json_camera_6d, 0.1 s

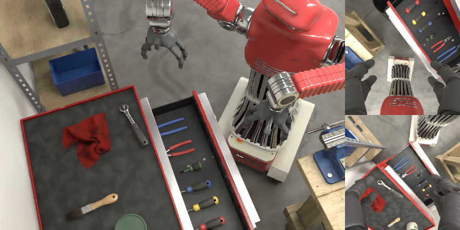R -26 -196 1401, 5 47 88, 94 27 -19, 110, tips 18 -63 147, 18 63 147, -18 63 147, -18 -63 147. L 305 40 1366, 0 47 88, -93 -32 17, 110, tips 18 63 147, 18 -63 147, -18 -63 147, -18 63 147. Camera 1755, -5 -46 -89
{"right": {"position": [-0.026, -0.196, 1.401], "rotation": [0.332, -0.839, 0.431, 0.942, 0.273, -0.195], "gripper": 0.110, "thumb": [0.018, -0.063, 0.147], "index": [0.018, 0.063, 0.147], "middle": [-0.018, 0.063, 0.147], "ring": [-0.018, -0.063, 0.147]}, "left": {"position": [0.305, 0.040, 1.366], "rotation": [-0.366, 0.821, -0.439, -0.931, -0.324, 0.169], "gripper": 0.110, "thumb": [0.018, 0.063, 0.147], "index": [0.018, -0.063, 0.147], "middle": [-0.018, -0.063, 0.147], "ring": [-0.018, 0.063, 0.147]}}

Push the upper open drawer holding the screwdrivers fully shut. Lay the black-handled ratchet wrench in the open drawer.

{"right": {"position": [-0.040, -0.174, 1.410], "rotation": [0.241, -0.854, 0.460, 0.970, 0.194, -0.146], "gripper": 0.095, "thumb": [0.018, -0.057, 0.147], "index": [0.018, 0.053, 0.147], "middle": [-0.018, 0.053, 0.147], "ring": [-0.018, -0.053, 0.147]}, "left": {"position": [0.304, 0.047, 1.400], "rotation": [-0.291, 0.832, -0.473, -0.955, -0.282, 0.091], "gripper": 0.095, "thumb": [0.018, 0.057, 0.147], "index": [0.018, -0.053, 0.147], "middle": [-0.018, -0.053, 0.147], "ring": [-0.018, 0.053, 0.147]}}
